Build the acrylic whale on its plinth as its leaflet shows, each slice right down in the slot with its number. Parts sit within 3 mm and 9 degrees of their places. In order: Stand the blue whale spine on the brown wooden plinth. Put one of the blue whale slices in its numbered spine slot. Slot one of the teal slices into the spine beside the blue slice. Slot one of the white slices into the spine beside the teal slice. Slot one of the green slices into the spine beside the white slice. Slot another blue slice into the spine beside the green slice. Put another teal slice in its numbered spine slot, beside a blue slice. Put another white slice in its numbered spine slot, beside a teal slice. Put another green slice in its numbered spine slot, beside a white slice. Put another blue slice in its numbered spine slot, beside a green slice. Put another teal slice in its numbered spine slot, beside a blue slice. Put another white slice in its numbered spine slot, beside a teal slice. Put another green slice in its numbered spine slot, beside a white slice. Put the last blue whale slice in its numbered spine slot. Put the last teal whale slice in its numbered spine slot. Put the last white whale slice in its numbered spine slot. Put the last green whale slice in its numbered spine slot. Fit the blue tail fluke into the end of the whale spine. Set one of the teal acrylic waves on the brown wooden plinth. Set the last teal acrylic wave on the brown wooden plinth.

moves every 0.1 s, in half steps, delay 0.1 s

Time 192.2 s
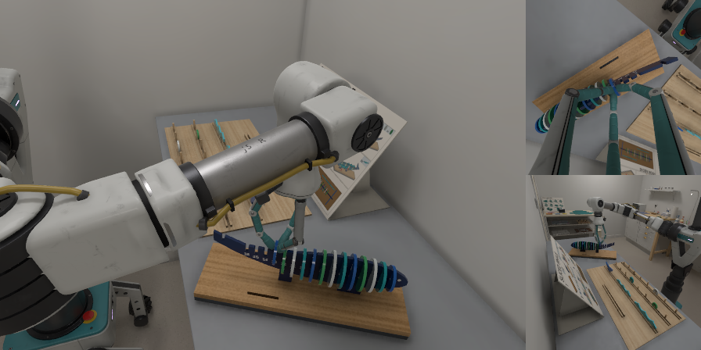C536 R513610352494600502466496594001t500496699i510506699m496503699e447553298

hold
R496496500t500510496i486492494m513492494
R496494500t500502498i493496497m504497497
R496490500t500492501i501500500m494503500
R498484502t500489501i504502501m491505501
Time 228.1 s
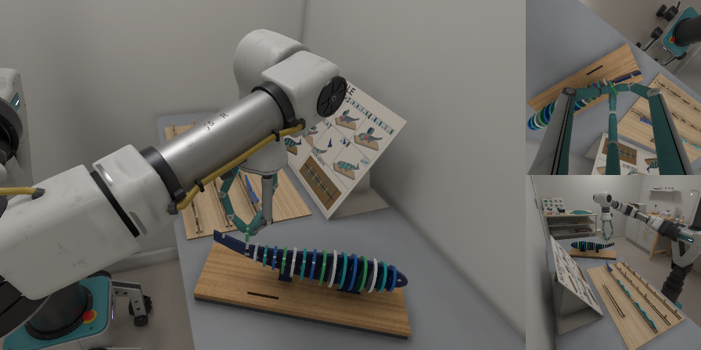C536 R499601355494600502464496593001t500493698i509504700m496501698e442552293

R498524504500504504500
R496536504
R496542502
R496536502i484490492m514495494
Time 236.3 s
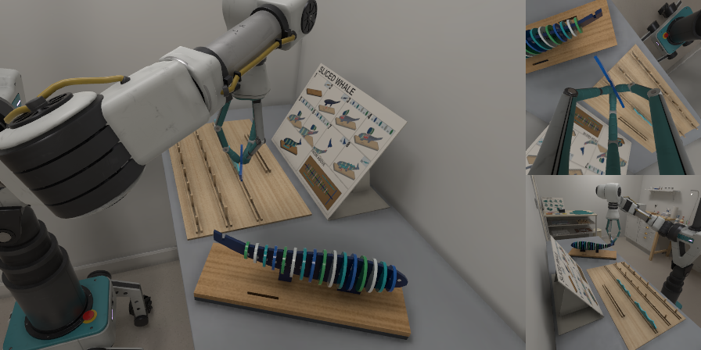C536 R494590389497600501449497586001t500494698i508505700m495502699e452541311

R472506368498528506500e437536401
R476512380498520504500
R479520404498512502500t500510496m517494493
R485524430
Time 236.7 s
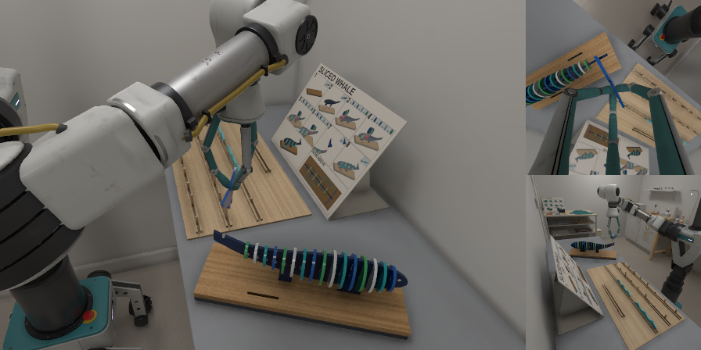C536 R490591369494600502462496593001t500494698i508505700m495502699e443546297

R489524456
R492518478
hold
hold
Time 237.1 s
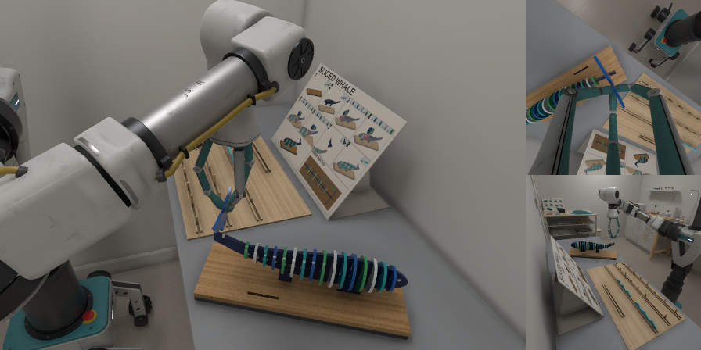C536 R488595361494600501464497593001t500494698i508505700m496502699e441550293

hold
hold
R498510502498498502500
R500520502498498504500
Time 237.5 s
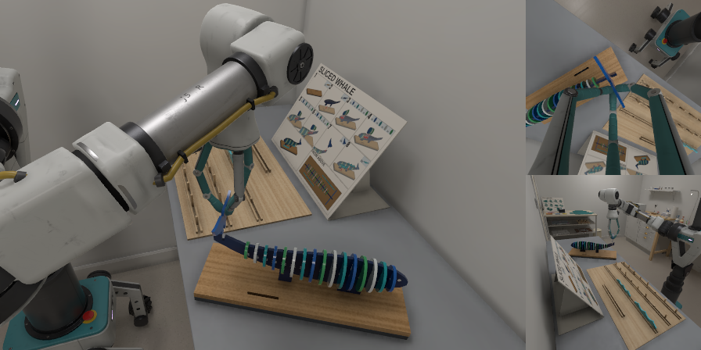C536 R488596361494600501464497593001t500494698i508505700m496502699e441550293

R500530502
R500532502
R498526502
R496518502t500509497m518495492
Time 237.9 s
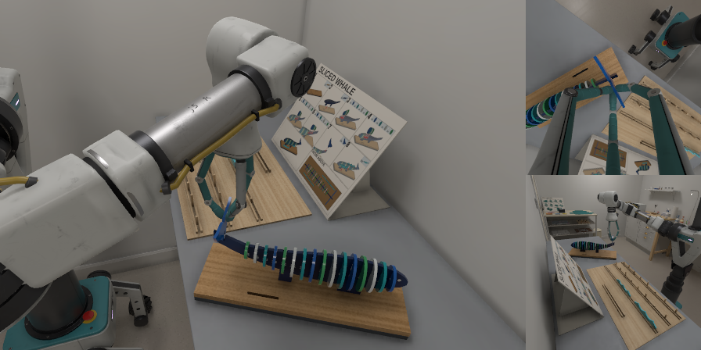C536 R489600361492600500463497593001t500494698i508505700m496502699e441551293

R496510502
hold
Rt500511496
R498498502
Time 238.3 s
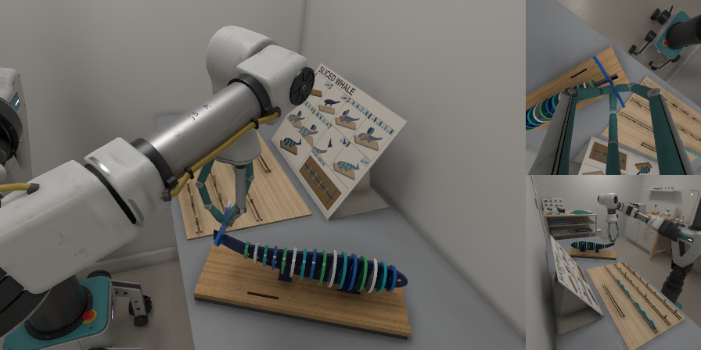C536 R489602361492600500463497593001t500494698i509505700m496502698e441552293

hold
hold
R498504502498502500500i482488492
R498512502
R498516504498504500500
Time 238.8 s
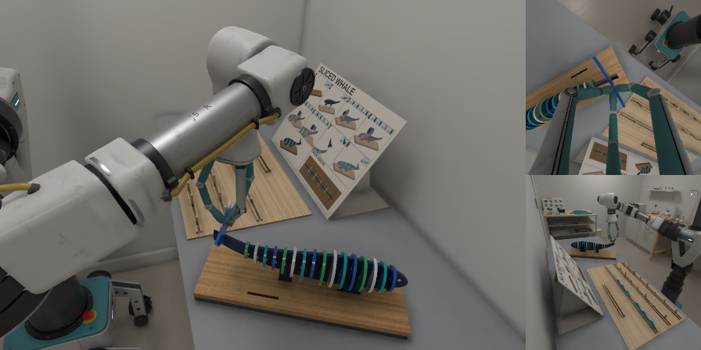C536 R489603361492600500464497593001t500495698i509505700m496502698e441552293

R498514504i482489492m515492493
R498508502498502500500
hold
hold
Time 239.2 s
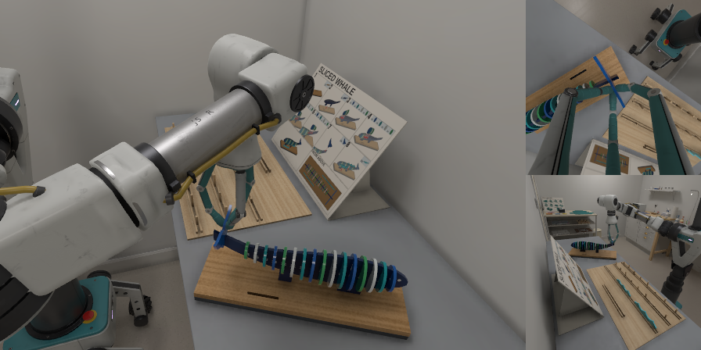C536 R489605361492600499465498594001t500494698i509505700m495502699e442553293

hold
hold
R496496502t500505498i491495496m508496497
R496494502t500499500i500500501m500500501
R496488502i501500500m499500500
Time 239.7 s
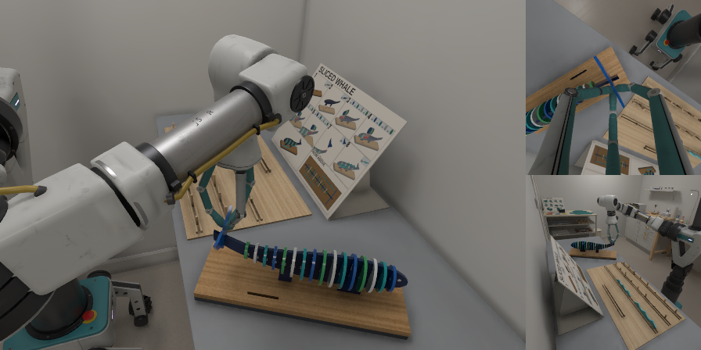C536 R489605361492600499465498594001t500494698i509505700m495502699e442553293

R498484502t500499500i501501500m499501500
R498482502t500498500i501501499m498501499
R498484502t500497500i502501500m498502500
Rt500494500i504502499m494504500
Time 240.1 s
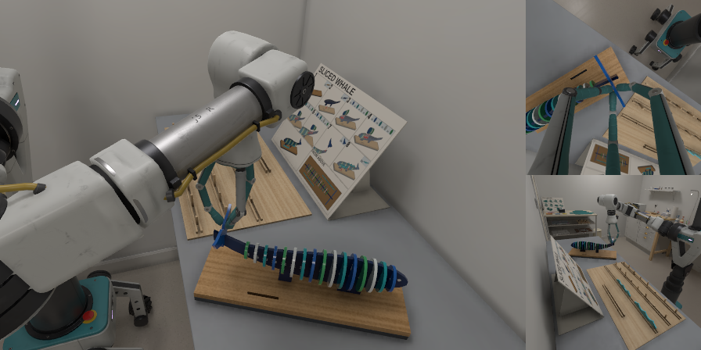C536 R489603361492600499465498594007t500491699i511507700m493503699e442552294

Ri502501500
Rt500496501m496503501
hold
Rm499501500
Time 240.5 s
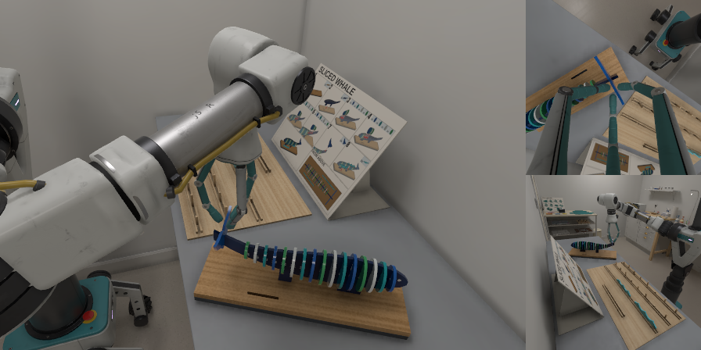C536 R489602361492600499465498594016t500486699i514508700m488506699e442552294

hold
R496494502t500498500i502501500m498502500
R496480502t500492500i506504499m493504500
R496466502t500487500i511506499m489507500
R498454510t500489500i510505500m490506500
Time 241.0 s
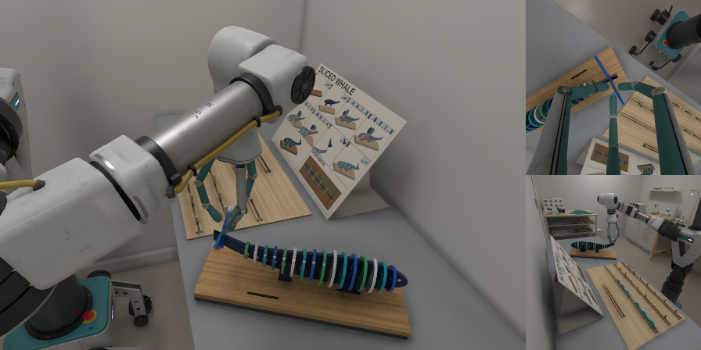C536 R489601361492600499465498594028t500479700i517510699m483510699e442551294

R496452522500498500500i506503500
R495458552500492502500e522468534
R495468582500486502500
R494478610500474506500
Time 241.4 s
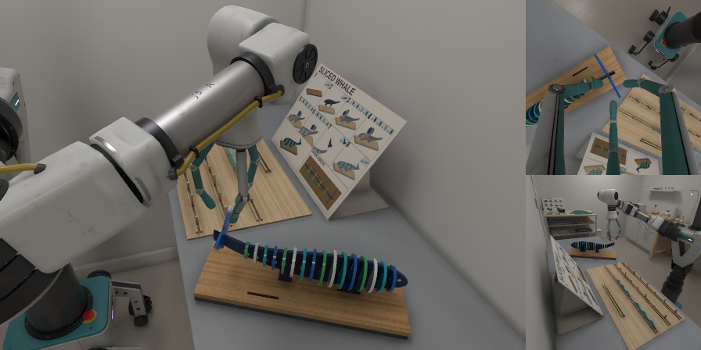C536 R489595365492600499463498593045t500471700i525514699m475515700e445547298

R494486626500464508500
R492492628502456510500
R492496624502452512500
R492496618504450512500
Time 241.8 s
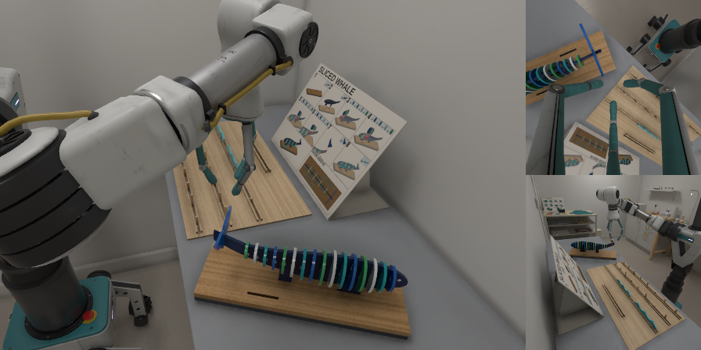C536 R488593383488599497447496585046t500471700i525514699m475515700e454542312

R494498614506450512500e547488595
R494498612506450512500
R494498612506450512500
R492498612508450512500e531482600
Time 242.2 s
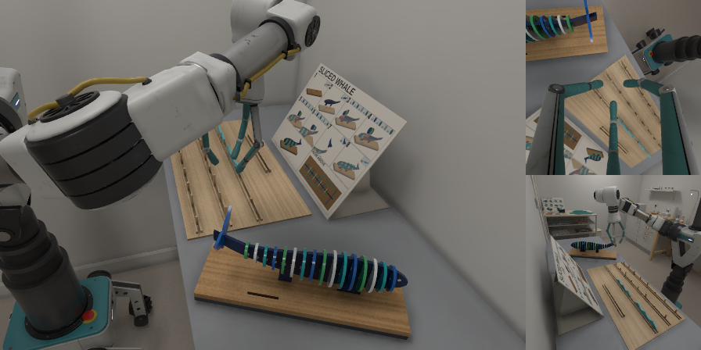C536 R487593399482598495428490568046t500471700i525514699m475515700e461540328

R492500612508450512500e527484602
R492498612508450512500e525490606
R494498612508450512500e524500612
R494500612510450514500e520504612
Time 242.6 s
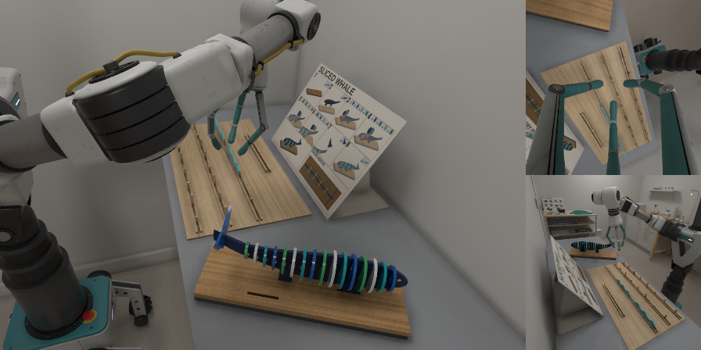C536 R486593416477597493413483547046t500471700i525514699m475515700e465537344

R494500612510452514500e512498616
R492498612512452514500e508500622
R492498612512452514500e504506622
R492502612512452514500
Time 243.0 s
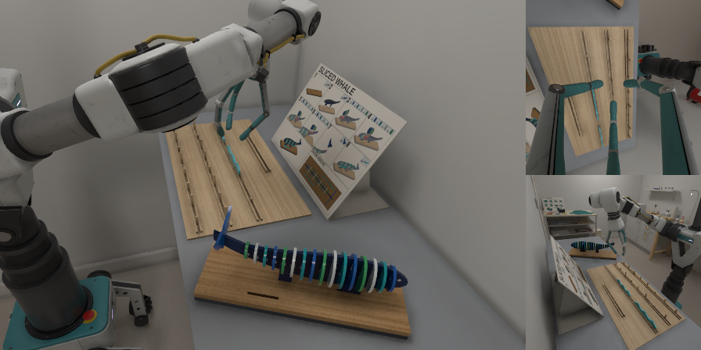C536 R485593433471595491406474522046t500471700i525514699m475515700e466537362

R494510610512452514500
R495524608514452514500
R495540604514452516500
R495564592514456514500
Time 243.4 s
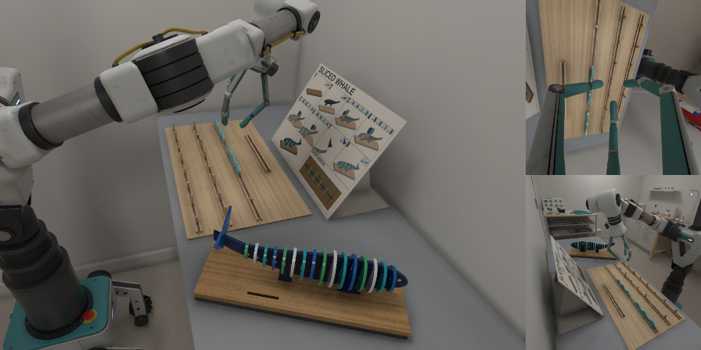C536 R485595449466593489406466497046t500471700i525514699m475515700e466542382

R493588576514460514500
R495608550512468510500
R496618528508478506500
R496608512
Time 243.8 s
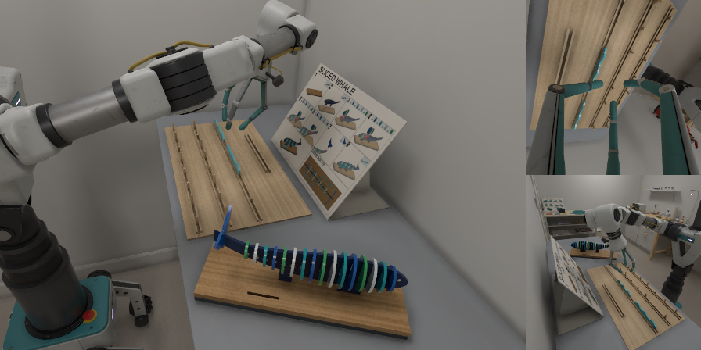C536 R484607460462591487412460475046t500471700i525514699m475515700e466552392

R496590506502494500500
R496562502
R496538500
R498520500
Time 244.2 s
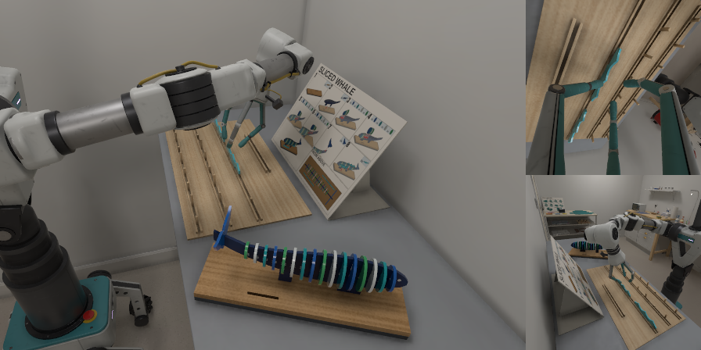C536 R484621461461591487413459471046t500471700i525514699m475515700e468558392

R498508500
hold
hold
hold
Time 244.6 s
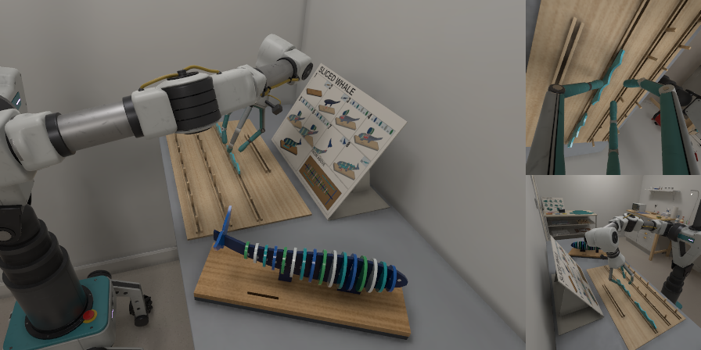C536 R484623461462591487413459471046t500471700i525514699m475515700e468559391

R496512500t500503500i498499500m502498500
R496526500t500505500i496498500m504497500
R496540498t500505500m504497500
R496546500t500505500i496498500m504498500
R496538500t500505500i496498500m504498500
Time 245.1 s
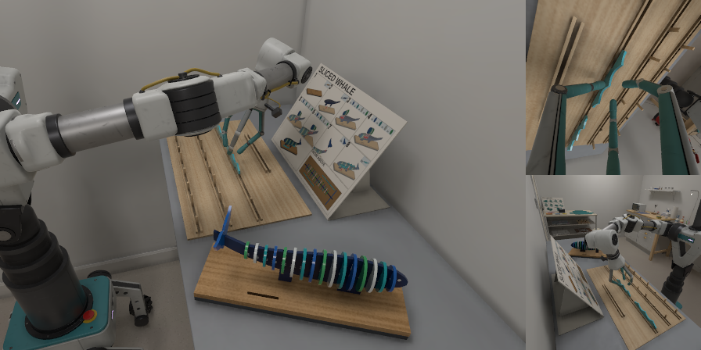C536 R484627461461591487413459471036t500476700i522512699m478512699e469561391

R496526500t500505500i496498500m504498500
R496514500t500505500i496498500m504498500
Rt500505500i496498500m504498500
Rt500505500i496498500m504498500
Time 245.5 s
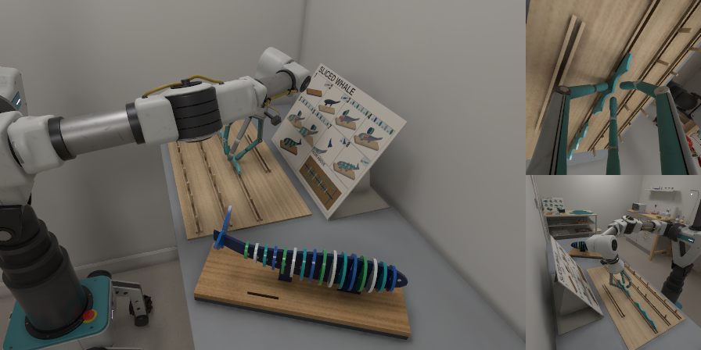C536 R484631460461591487413459471024t500483700i517510699m483509699e469563391

Rt500505500i496498500m504498500
Rt500505500i496498500m504498500
Rt500505500i497498500m504498500
Rt500500499i497498500m504497500
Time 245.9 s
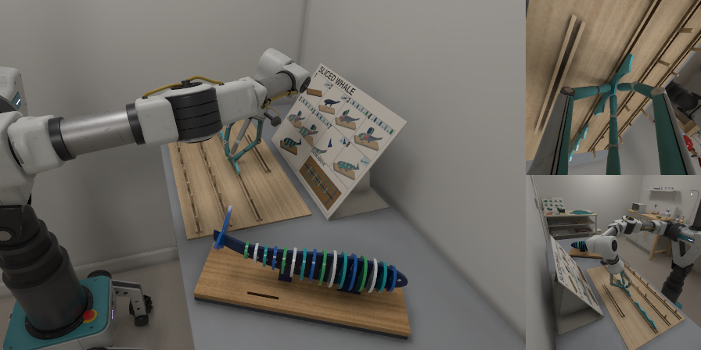C536 R484632460462591487413459471013t500488700i512507699m488507700e469563391

Rt500500499i496497500m500499500
Rt500505498i497498498m504497498
Rt500510498i493496497m508495497
Rm508495497
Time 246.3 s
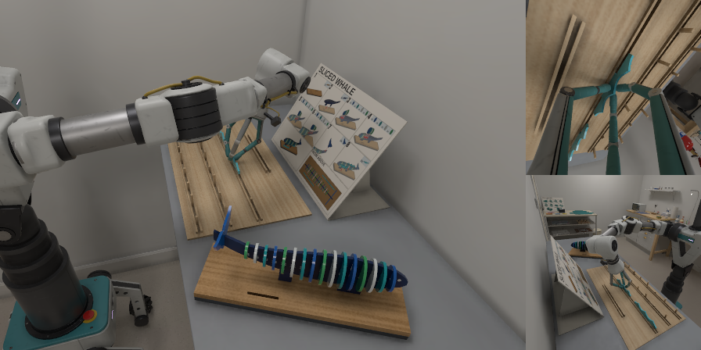C536 R484632460462591487413459471009t500489699i509506699m491506699e469563391

hold
R496494500
R494480500
R494458500
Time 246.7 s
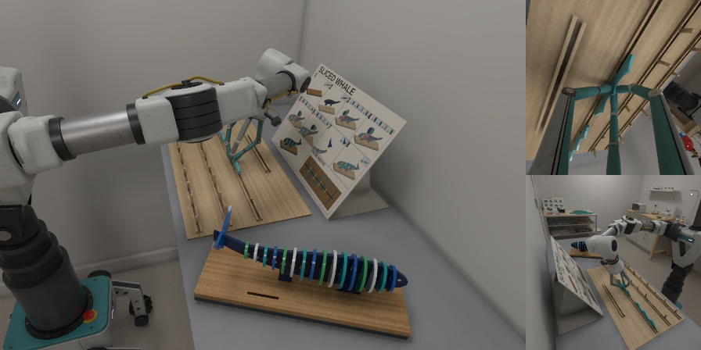C536 R484632461462591487413460471005t500489700i506505698m494505698e469563391

R496422500
R496390500
R502364496t500509497i495495498m506495497
R506352488t500510496i493494497m508494496
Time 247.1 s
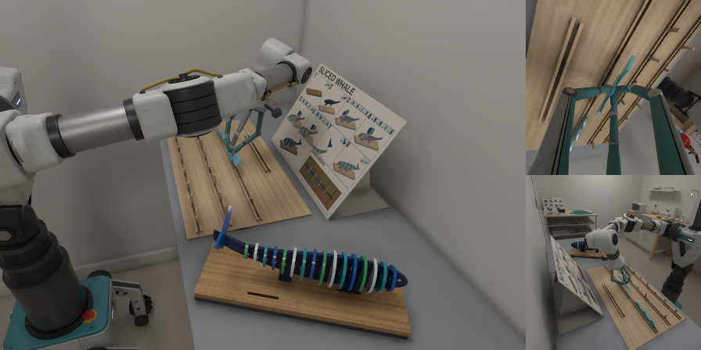C536 R484620460462591487413460471003t500491699i506505698m494505698e468556391

R516350474502496498500t500511496i492493496m509493496e478426510
R527358458502490498500t500512496i491493496m510492496e472416508
R541382439502484498500t500513495i490492495m511491495e468412500
R553408421502478496500t500514495i489492495
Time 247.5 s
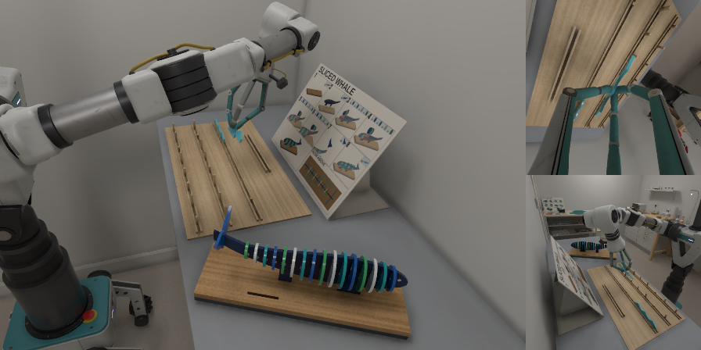C536 R487599456463592487414460469002t500492699i505505697m495505698e464544391

R567440403502472496500e478436480
R578466387502464496500e488456470
R586484377502460496500e494470466
R588492375502458494500e504486466
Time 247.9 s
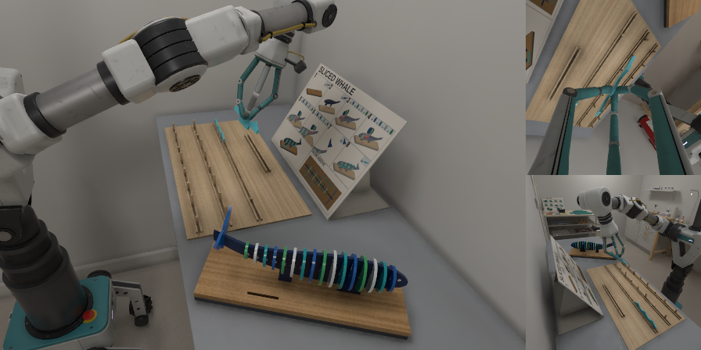C536 R498590442466593483419462456002t500492699i505505697m495505698e462535387

R588496373502458494500e510498464
R588498373500458496500e510508466
R588498373498458496500e510512474
R588498373498456498500
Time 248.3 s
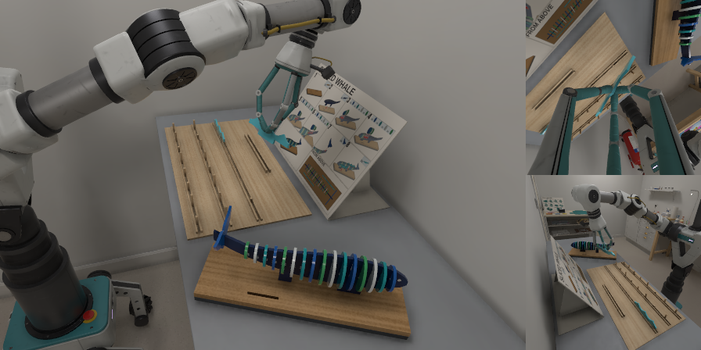C536 R510590425472594479428465441002t500492699i505505697m495505698e462533382

R588498373498456498500
R586498373498456498500
R586500373496456498500
R584500373496456498500
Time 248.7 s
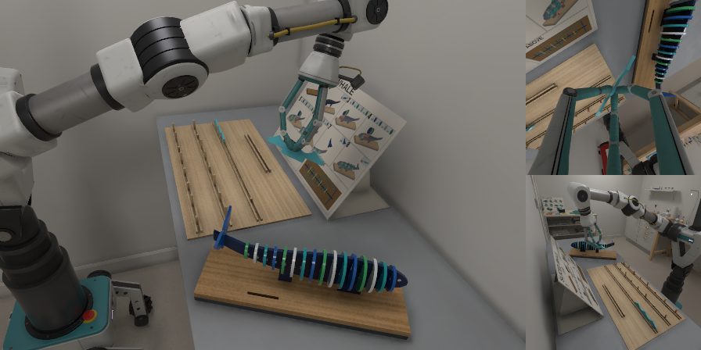C536 R527590403479594472444465425002t500492699i505505697m495505698e465537378

R578504377496458498500
R555504409496468498500
R531502444
hold
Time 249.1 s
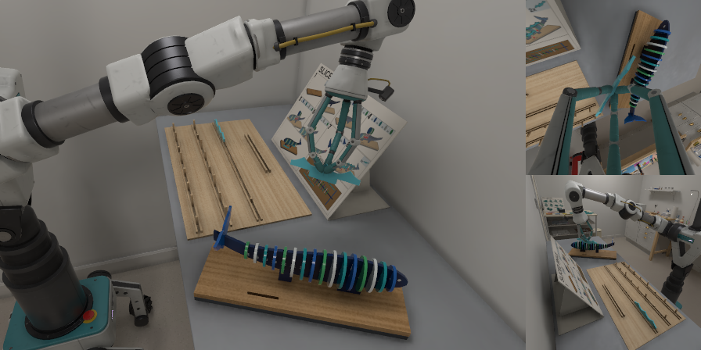C536 R539591385485593467460464416002t500492699i505505697m495505698e467543376

Ri489491495m511490494
hold
R492500500
hold
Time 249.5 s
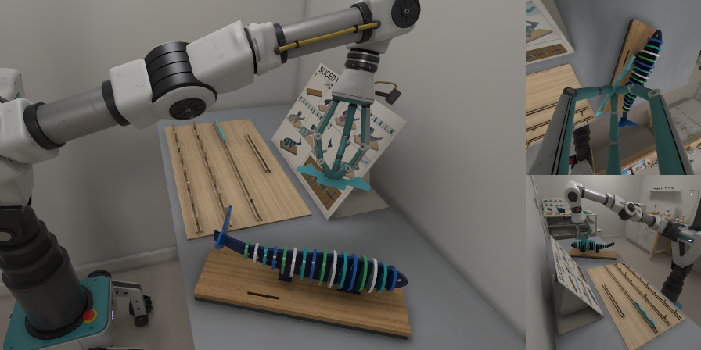C536 R540591384486593466462464415001t500492699i505505697m496505698e467543377

hold
hold
R488488508
R488486510
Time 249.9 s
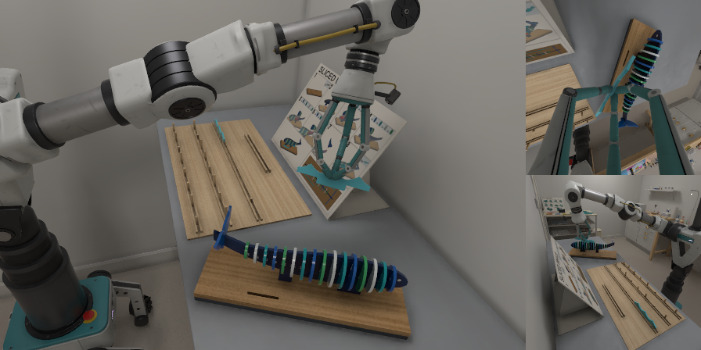C536 R540591384487593466462463415001t500492699i505505697m496505698e467543377

hold
hold
hold
hold
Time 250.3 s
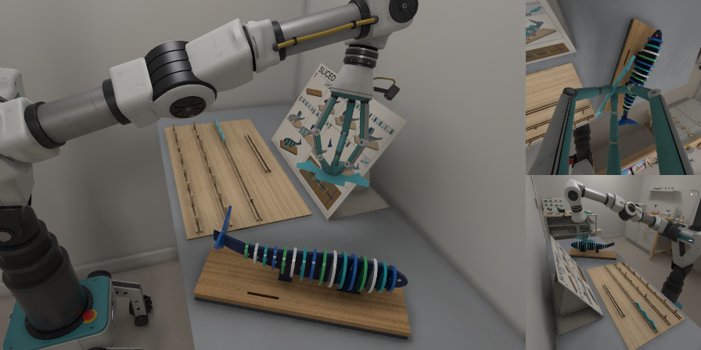C536 R540589385487593466462464415001t500492699i505505697m496505698e467543378

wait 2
R496508492m510490495
R502522482500498500500
R512544466500492500500
R523564454498486500500e514526464
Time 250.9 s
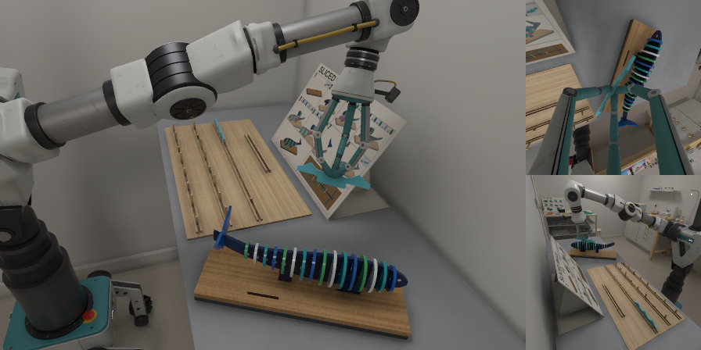C536 R541592383487593466463463415001t500492699i505505697m495505698e468544377

R529580442498478500500e519534452
R533592434496474502500e517544448
R529598426496472502500e517540432
R523602422494472502500e513538426
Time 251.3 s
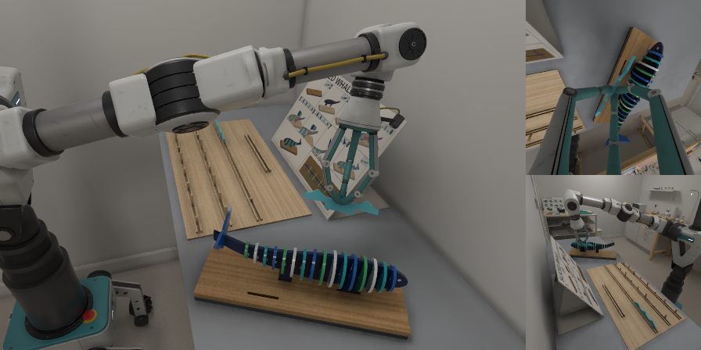C536 R546605374490592463474462412001t500492699i505505697m495505698e470548368

R511596426496476502500
R501586432
R493568446498490500500
R491554458
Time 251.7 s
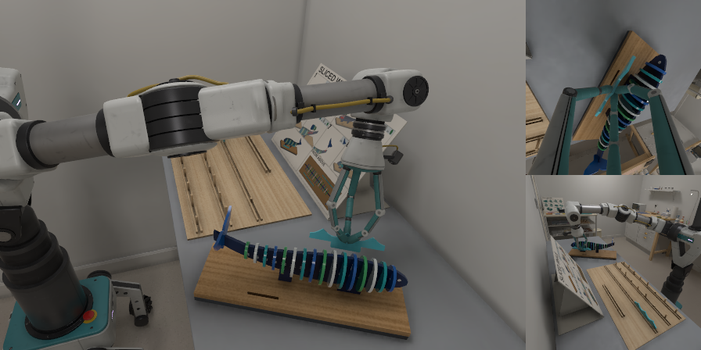C536 R549618364492592460483460410001t500492699i505505697m495505698e471550358

R492534472
R492520482500500498500
hold
hold
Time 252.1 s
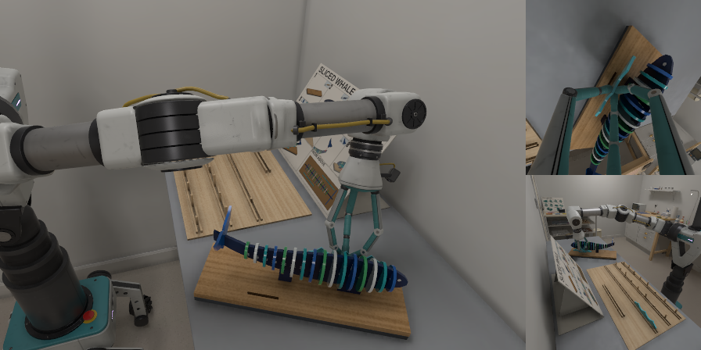C536 R548624359493591460484459410001t500492699i505505697m495505698e471551351

hold
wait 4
R494496500
hold
hold
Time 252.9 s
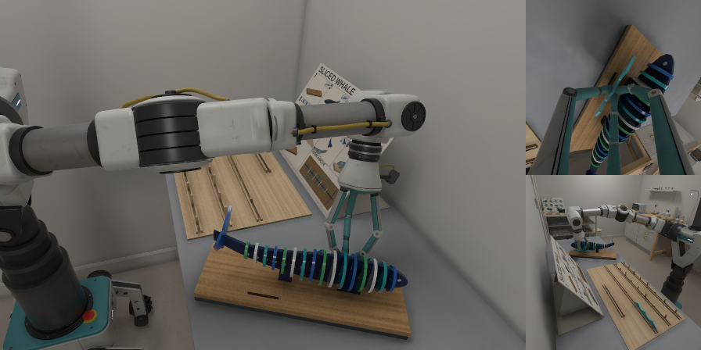C536 R548624359494591460484460410001t500492699i505505697m495505698e470551350

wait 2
R496500500506500500500
R494502500512498500500
R494504498516498500500
R494504496520498498500
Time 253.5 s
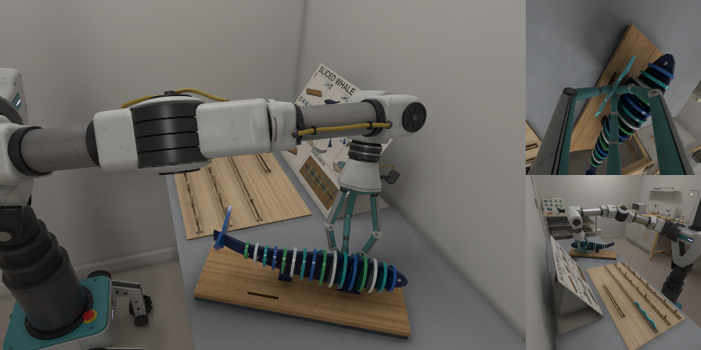C536 R548625359494593463484462409001t500492699i505505697m495505698e470551347

R494504496518500498500i490491496m510489495
R494504498516500498500
R496506498
R496508502
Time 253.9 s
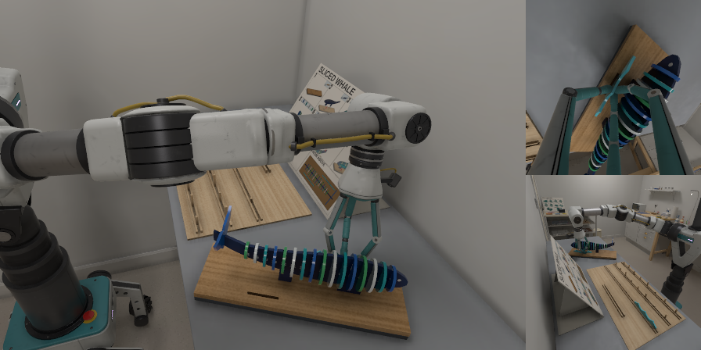C536 R547626359494596471484471406001t500492699i505505698m495504698e469552342

R498506502
R498504502
R496500504
R494498506
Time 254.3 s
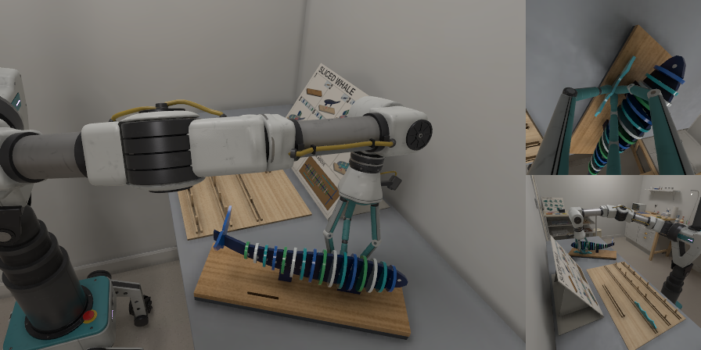C536 R548627359494596473484472405001t500492699i504505698m495504698e469552341

R494498506
R498498506
R498500506
hold
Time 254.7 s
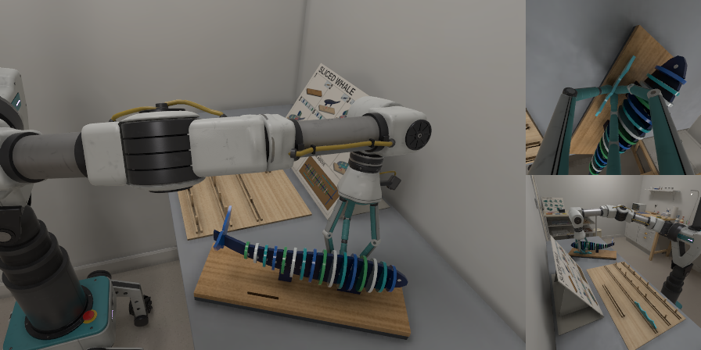C536 R548627359494596473484472405001t500492699i504505698m495505698e469552342

R496500504
R496502502
R496502500
R496502496498500500500
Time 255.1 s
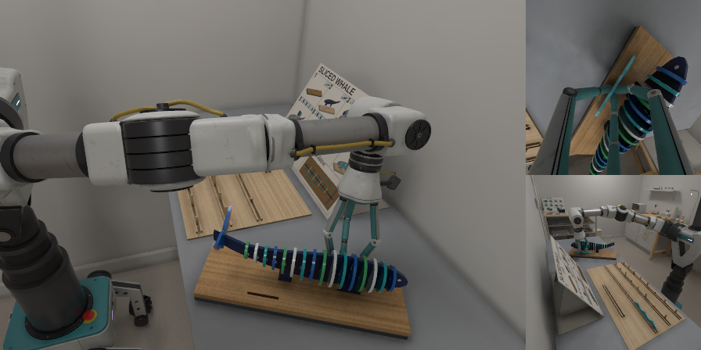C536 R548628359494596473484472405001t500492699i504505698m495505698e469552342

R494502494494500502500
R494502492490500502500
R494502492486500502500i490492495m509489495
R494502492486500502500
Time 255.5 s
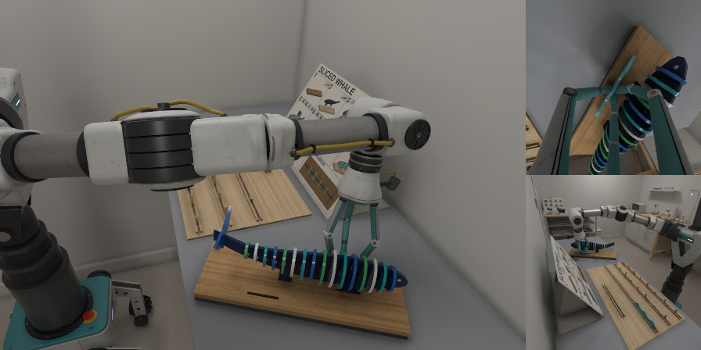C536 R548628359494595470484469406001t500492699i505505698m496504698e470553344

hold
hold
hold
hold
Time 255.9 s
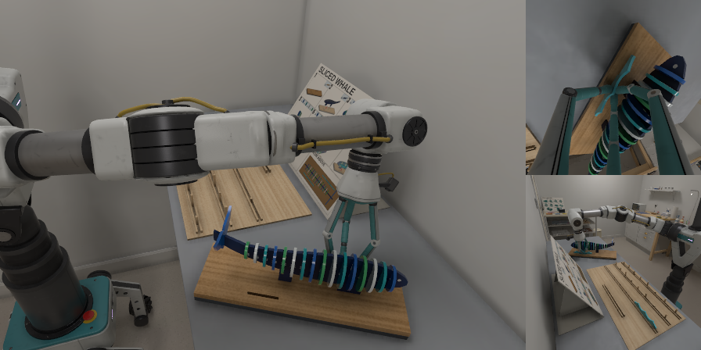C536 R547628358493594466485465408001t500492699i504505698m495505698e470553345

R496502498496500502500
R496506498492500502500
R496510500490500502500
R496510500490500502500
